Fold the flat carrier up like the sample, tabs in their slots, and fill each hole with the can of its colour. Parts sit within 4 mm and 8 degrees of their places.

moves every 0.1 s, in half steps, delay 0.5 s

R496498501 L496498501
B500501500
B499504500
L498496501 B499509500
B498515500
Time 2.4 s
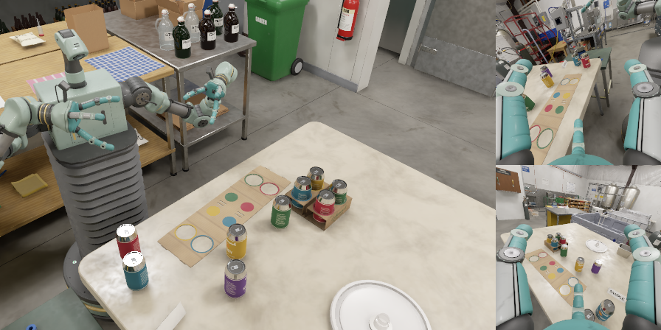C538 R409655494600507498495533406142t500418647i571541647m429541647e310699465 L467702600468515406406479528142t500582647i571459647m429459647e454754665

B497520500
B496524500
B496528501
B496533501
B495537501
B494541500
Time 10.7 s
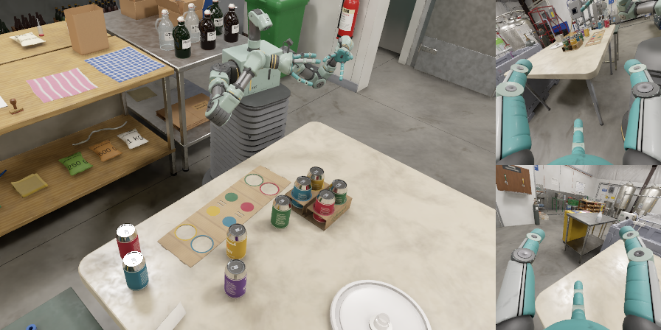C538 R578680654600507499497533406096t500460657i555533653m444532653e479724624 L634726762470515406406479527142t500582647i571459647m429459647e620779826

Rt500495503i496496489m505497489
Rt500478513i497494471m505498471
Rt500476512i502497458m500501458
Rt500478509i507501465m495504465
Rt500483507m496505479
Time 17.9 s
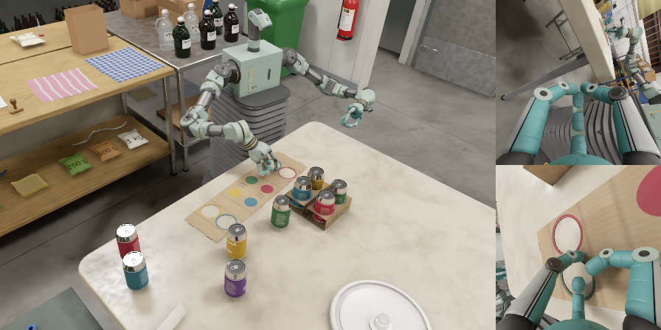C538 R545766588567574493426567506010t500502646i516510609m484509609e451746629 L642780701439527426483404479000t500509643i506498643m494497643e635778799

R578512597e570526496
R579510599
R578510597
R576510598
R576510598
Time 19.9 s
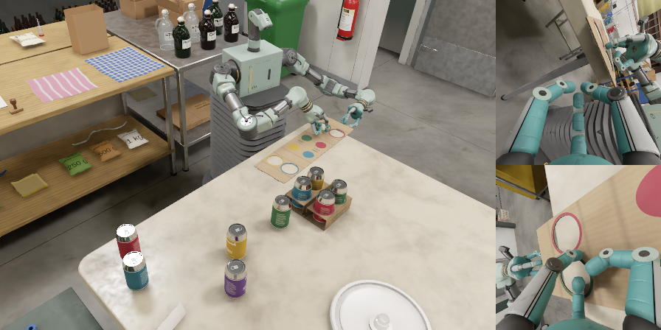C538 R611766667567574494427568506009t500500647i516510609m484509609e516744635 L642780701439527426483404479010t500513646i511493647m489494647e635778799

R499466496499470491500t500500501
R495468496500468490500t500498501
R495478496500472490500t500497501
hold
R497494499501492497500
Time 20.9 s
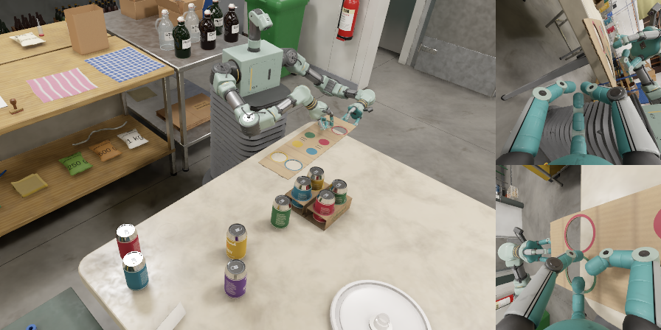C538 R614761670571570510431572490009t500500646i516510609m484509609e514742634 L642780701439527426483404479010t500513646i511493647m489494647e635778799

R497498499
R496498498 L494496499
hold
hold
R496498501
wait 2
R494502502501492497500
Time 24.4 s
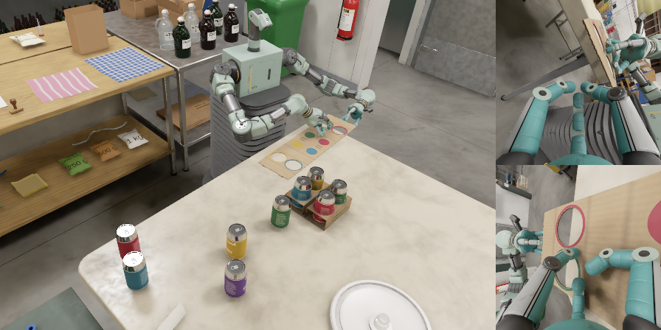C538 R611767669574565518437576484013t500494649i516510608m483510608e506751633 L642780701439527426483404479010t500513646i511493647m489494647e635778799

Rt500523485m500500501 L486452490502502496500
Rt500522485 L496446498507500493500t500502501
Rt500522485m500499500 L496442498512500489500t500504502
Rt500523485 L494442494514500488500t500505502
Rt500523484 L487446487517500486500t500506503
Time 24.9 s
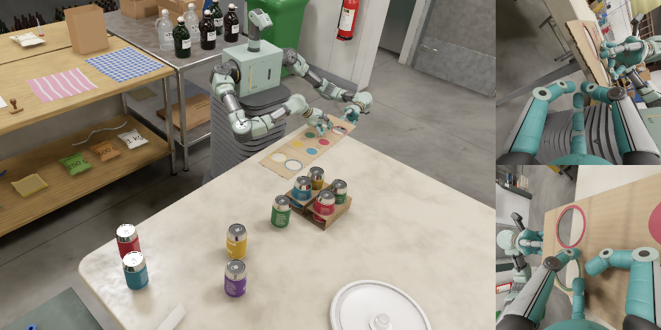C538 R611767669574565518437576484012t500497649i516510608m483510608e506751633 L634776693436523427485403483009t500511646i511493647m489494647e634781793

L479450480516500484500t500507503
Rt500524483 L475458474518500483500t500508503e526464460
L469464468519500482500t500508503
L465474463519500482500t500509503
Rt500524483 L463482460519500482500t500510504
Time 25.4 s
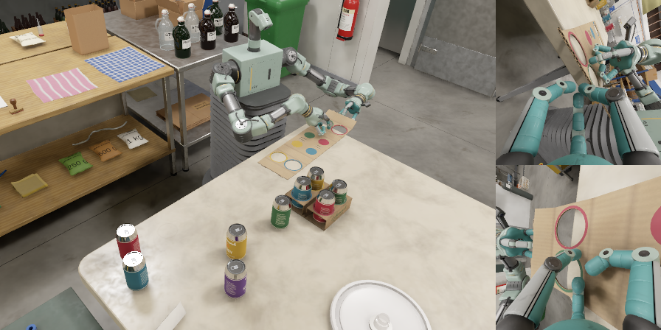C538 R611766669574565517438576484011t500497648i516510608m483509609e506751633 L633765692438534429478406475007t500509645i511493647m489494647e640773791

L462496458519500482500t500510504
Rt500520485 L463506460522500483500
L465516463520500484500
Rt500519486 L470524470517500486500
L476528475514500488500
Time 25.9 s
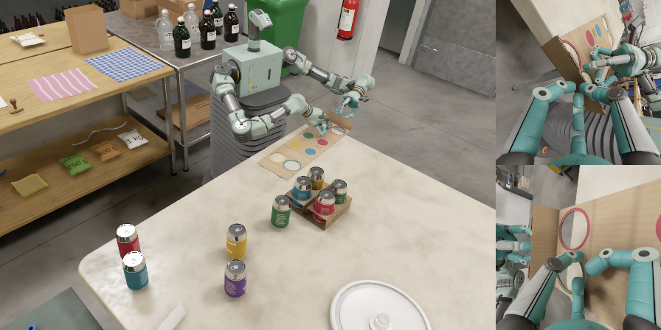C538 R611766669574565517437576484011t500502646i516510608m483509609e506751633 L628759686444551435466414462009t500511646i511493647m489494647e645765782

L480528482509500492500t500496498
Rt500518487 L485524486t500494498
Lt500494498
hold
hold
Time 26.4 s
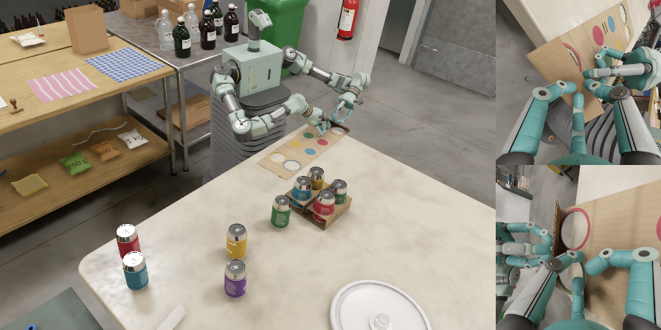C538 R611766669574565517437576484011t500502646i516510608m483509609e506750633 L622762679451566443457425450014t500520649i511494646m489494646e647760772

Rt500517488 Li502498502m498497502
Li503497502
hold
Lm497496502
Rt500516489 Li503496502
hold
Li504496503m496496503
hold
Rt500516490 Li504495503m496495503
L496508498
Rt500515490 L499500503499500503500i505495503m495495503
L507488510494500506500i505495502
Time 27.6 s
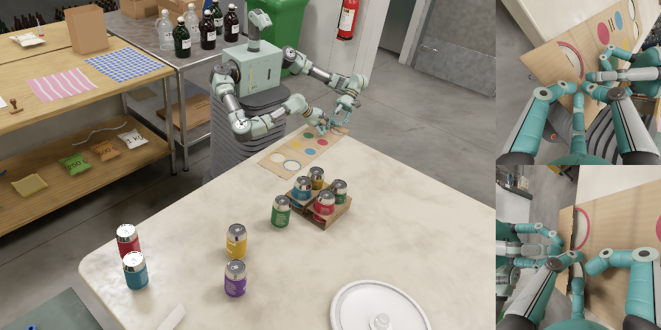C538 R611766669574565517437576484010t500501646i516510608m483509609e506750633 L621764678452568444455426449008t500513647i510495646m490495646e647760770

R497526502 L517478522489500512500i505495502
L526474531481500518500
L534480540477500523500e487534552
Rt500515490 L540492545474500525500i500500499m499498500
L543502546476500521500i497503499m500500499
L538510542478500517500m502503498
L525510529486500512500i497503499m503503498
L513506515
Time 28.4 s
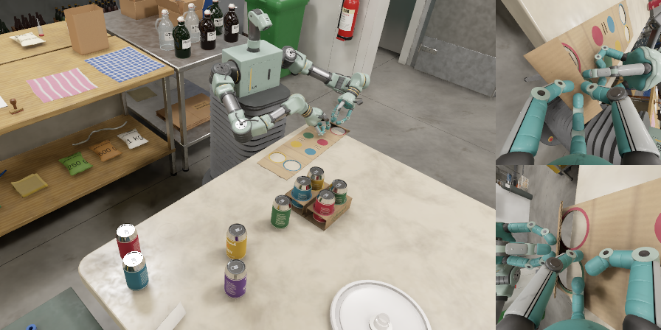C538 R611767669574565517437576484010t500501646i516510608m483509609e506750633 L623761680448562440459421454014t500513647i514491648m487492648e647761775

Rt500514491
hold
hold
R496512501 L496514501494500506500
R493498500t500514491 L494532502488500511500
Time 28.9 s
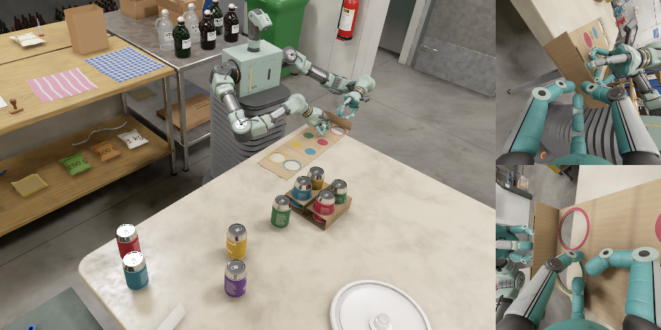C538 R611766669574565517437576484010t500501646i516510608m483509609e506750633 L631760690440541431473409469011t500513647i512493647m488493647e643769788

R491480497 L491554501484500516500
R485466488t500512492 L491562501483500514500
R471468471t500508494 L486566497486500512500
R460478455t500492505 L484564491488500508500
R452496448t500488508 L475552478490500507500e463546481
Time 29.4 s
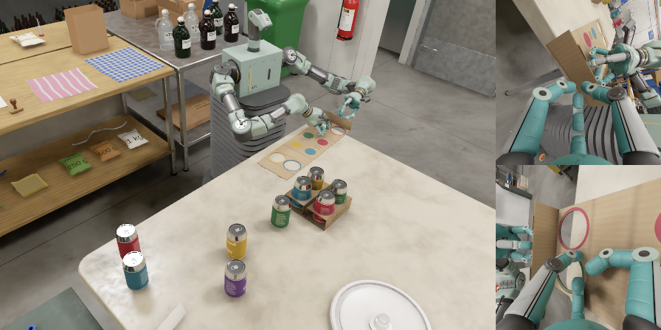C538 R611766669573566518436575484011t500502646i516510608m483509609e506750633 L631763690439537430476407472010t500513647i511493647m489493646e641772789

R457504451500498500500t500488508 L468538466491500508500
R471510469 L460524459491500508500
R484514484 L464516461493498507500
R495514496 L473508475
R496516501
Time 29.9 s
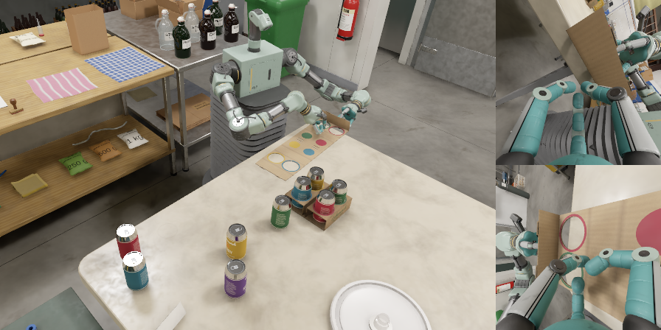C538 R605762662572567517435574484014t500507643i516510608m483509609e500746630 L629776688436524427484403482010t500513647i511493647m489493646e633783790

R494518502 L494498499
R488522501
R484522498
R483524497
R487524499
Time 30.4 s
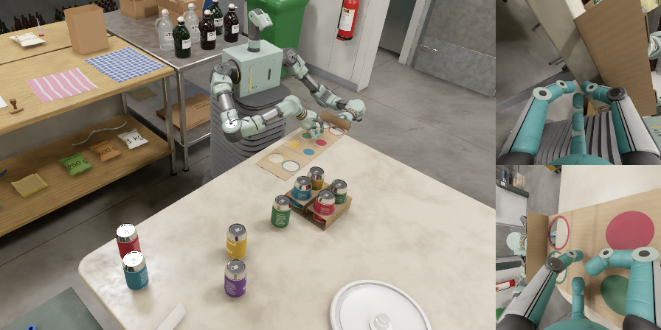C538 R601765658572567518435574484010t500501647i516510608m483509609e495748629 L623780681436518425489402487010t500513647i511493647m489493646e628789785

Rt500507497
Rt500508496
Rt500509495m500501500
Rt500510495
Rt500511494m501502500 L497494499
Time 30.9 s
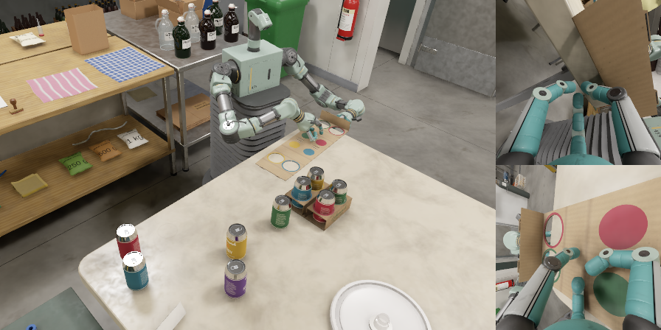C538 R599768658573566518436575483014t500493650i516510608m483509609e492750629 L622780681436518425489402486010t500513647i511493647m489493646e628789785

Rt500512494 L494480502
Rt500516492 L489462502
Rt500517491 L489446502
Rt500517491m501502500 L489438498
R496518501t500516491 L490434492502500496500
Rt500516491 L487434487506500494500
Rt500517490 L482438481512500489500t500503501
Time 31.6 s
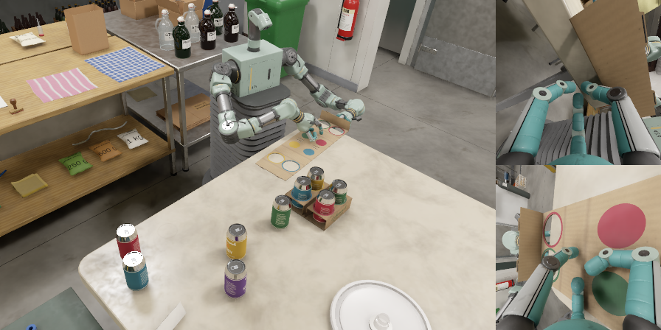C538 R599768658573566518436575483014t500492650i516509608m483509608e492750629 L622779682436518425489402486010t500513647i511493647m489493646e628789785

Rt500518490 L477442477515500487500t500504501e534460460
Rt500518489 L473448470521500481500t500504502e538450450
Rt500519489m500501501 L468452466524500479500t500505502
Rt500520488 L465460463526500478500
Rt500520488 L465468463524500479500
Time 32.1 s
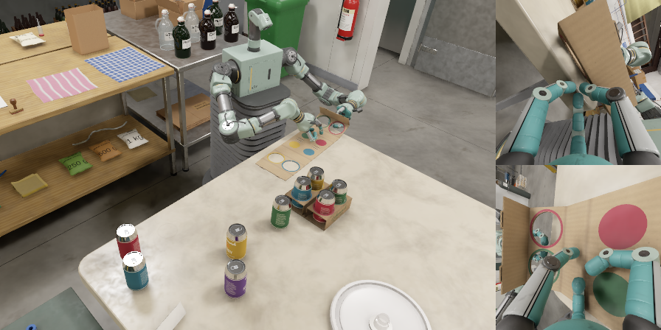C538 R599767658573566518437575483013t500494649i516510608m484510608e492750629 L620765680436522426486402483008t500510646i511493647m489493646e634783782

Rt500520488 L468476466521500481500
Rt500521487m499501501 L473484470518500483500t500504502
Rt500522487 L482490481
Rt500522486m499500501 Lt500505502
Rt500523485
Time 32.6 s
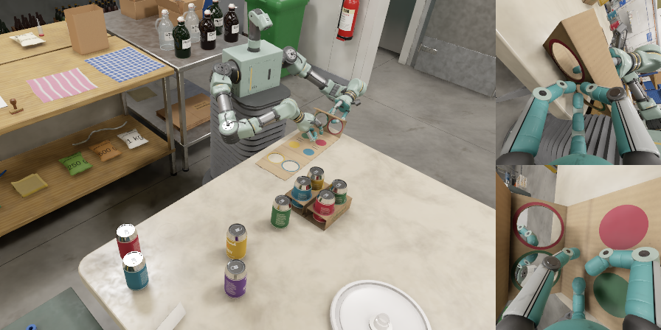C538 R599767658573566518437576483013t500495649i516510608m484510608e492750629 L614756673441543432472410467009t500512646i511493647m489493646e642771770

Rt500524485
Rt500524484
Rt500524484m500499499
hold
Rt500524484
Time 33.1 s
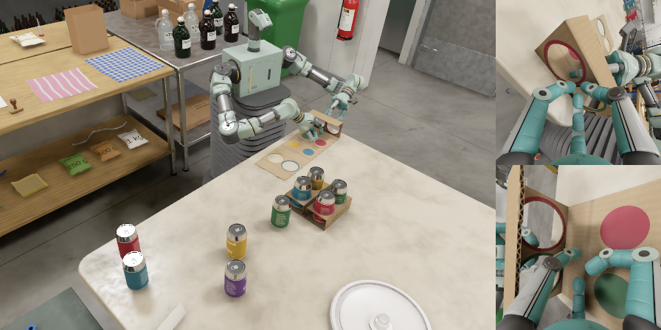C538 R600767658574565518437576483012t500496648i516510608m483510609e492750629 L611754670445553436465415460010t500513646i511493647m489493646e644765764

Rt500524483
L497500499
L502504506496500505500
Rt500524483 L509510513490500510500
L518522524482500517500t500502501
Rt500524482 L526532531476500521500
L528546534472498524500t500500501
Rt500524482 L527552533474498522500
Rt500524482 L528556534478500517500t500499500
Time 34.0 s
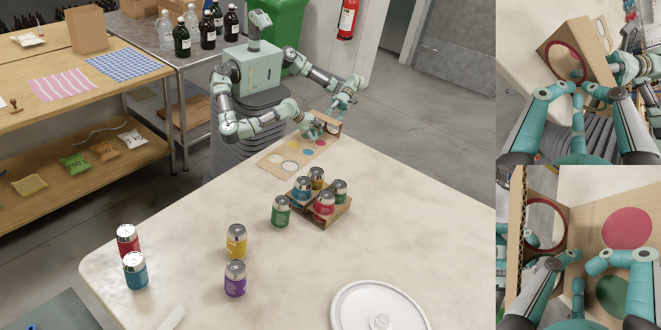C538 R600767658574565518437576483010t500499648i516510608m483509608e492750629 L611755670444551435467414461011t500514647i511493647m489493646e643767766

L529554536483500514500t500499499e463546545
L525558529490500510500t500498499e469536536
R493524500 L516564520e472530524
R497518502t500524482 L507564510498500501500
R504512507 L501556504
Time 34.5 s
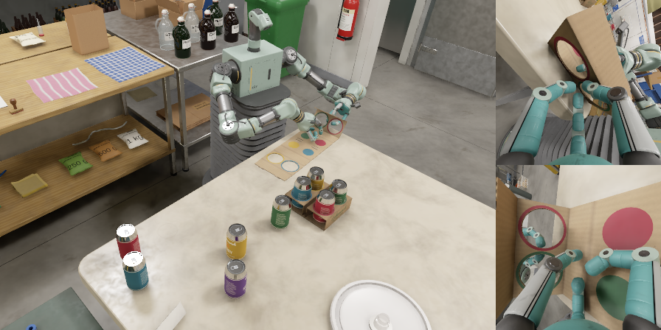C538 R600767658574565518437576483010t500499647i516510608m483509608e492750629 L616762676438531428480405476011t500515648i511493647m489493646e637779777

R513510520 L497534499
R522514533
R529516546
R533520552t500515487 L498498501
R535522556t500509492
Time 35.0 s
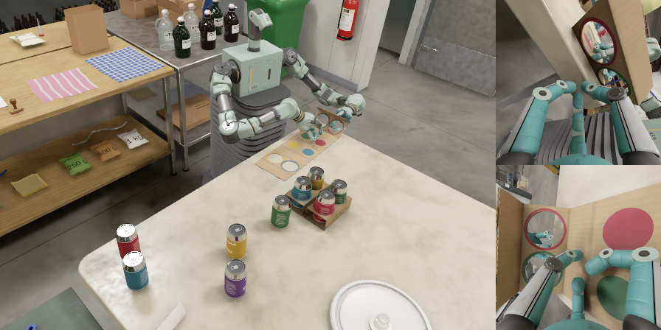C538 R600766658574565518437576483010t500501646i516510608m483509608e493750629 L622776682437521425487402484010t500513647i511493647m489493646e629788786

R537524555t500504497
R537524555t500498504
R539522554t500494509
R533522545t500490514
R526522535t500487516
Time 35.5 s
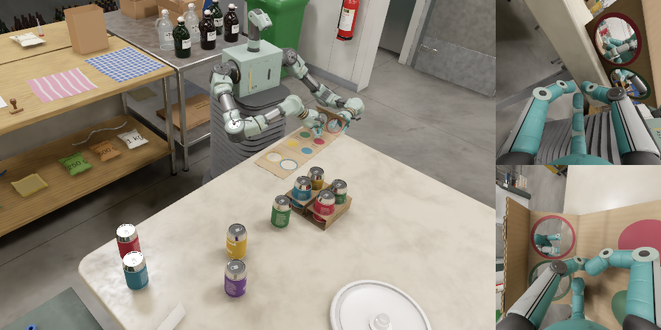C538 R605765663573566517436575483022t500519632i516510608m483509608e500748630 L621780682437521425486402484010t500513647i511493647m489493646e629788786

Rt500485516
Rt500486514
R503522505t500488511
Rt500490508
Rt500488508 L498498501
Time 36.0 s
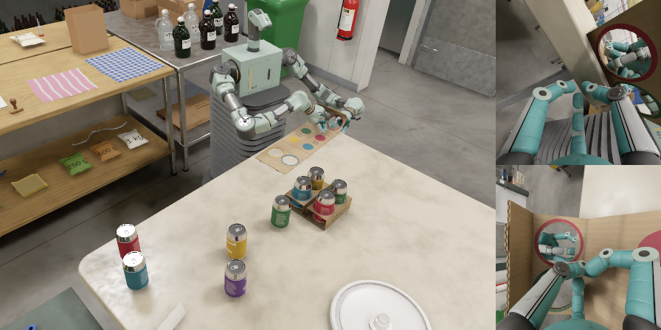C538 R613765673572568518435574482025t500523627i516510608m483509608e512747634 L621780682437521425486402484010t500513647i511493647m489493646e629788786

Rt500489506
hold
hold
Rt500501500
R499504503t500502499
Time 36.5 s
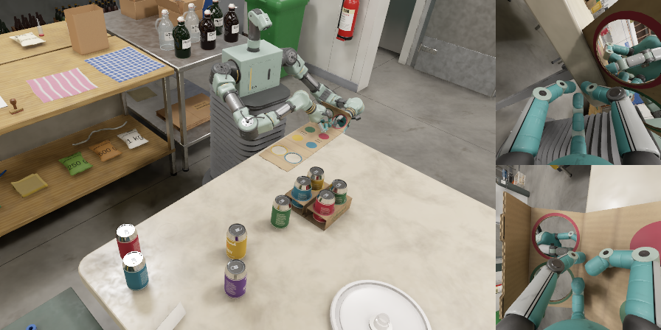C538 R615766675572567518435574483011t500503645i516510608m483509608e513748635 L621780682437521425486402484010t500513647i511493647m489493646e629788786

R510504515t500503499
R520504525t500504498
R526504531t500505498
R522504529t500506497
R512504518t500506497
hold
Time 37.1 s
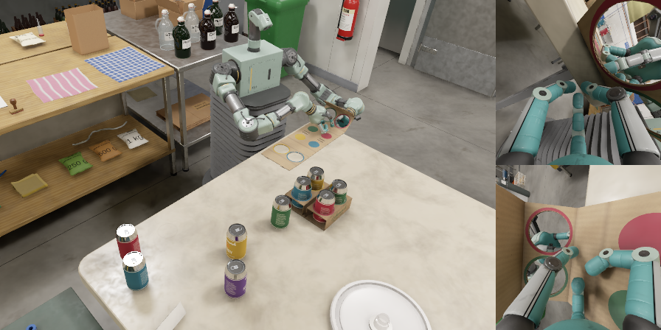C538 R615768675572567518435574483015t500492651i516510608m483509608e513749635 L622780682437521425486402484010t500513647i511493647m489493646e629788786

Rt500504498
Rt500505497 Lt500501499
hold
Rt500506497
Rt500506497
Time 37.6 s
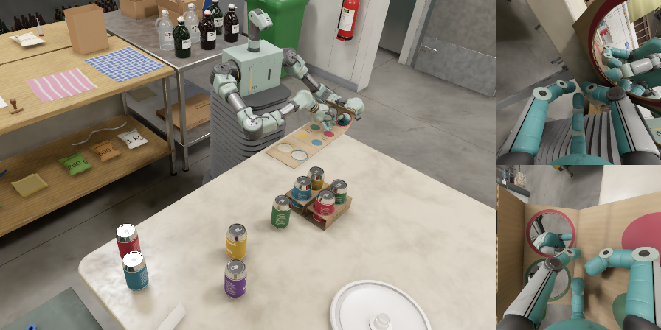C538 R619767680572567518435574483011t500497649i516510608m483509608e518749638 L622780682437521425487402484010t500513647i511493647m489493646e629788787

Lt500501501
Rt500506497
R498504504 Lt500504501i502499500m498499500
R494488502t500507496 L497498502
R489472498501502502500 L497498502500502500500t500506500i504498500m496498500
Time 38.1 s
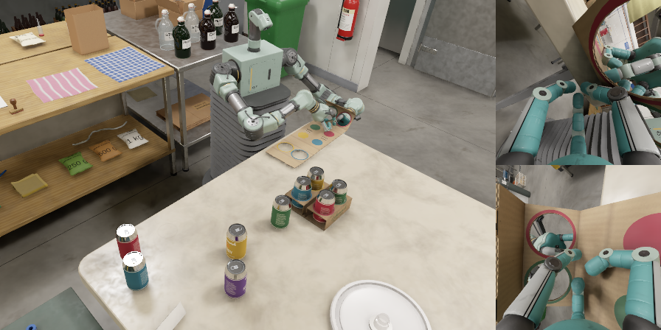C538 R620767680572567518435575483011t500498648i516510608m483509608e518749638 L622780682437521425487402484010t500512646i511493647m489493646e629788787

R471462479501510502500 L495500503t500506500
R452462458501522504500t500501500 L495500503t500504500i504498500m496498500
R429472437502534506500t500496502 L493500504i504498500m497498500
R415480425500542507500 L493500504t500503500i505497500m496498500
R408488417500546507500 L496500505500502500500m496498500
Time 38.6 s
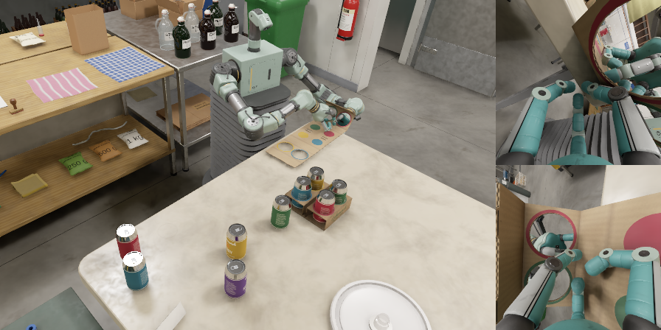C538 R620767680572567518435574483010t500501646i516510608m483509608e518748638 L622780682437520425487402484014t500516647i512493647m487492646e629788787

R408490415500546507500 L496500505t500503500i504498500m496498500
R410490416501546509500t500499501 L496500505t500503500i503498500m496498500
R410490416501546509500 Lt500504500i503498500m496498500
R413494421501544509500 L496500505t500504500i504498500m496498500
R420502428500542507500 L496500505500502500500t500503500
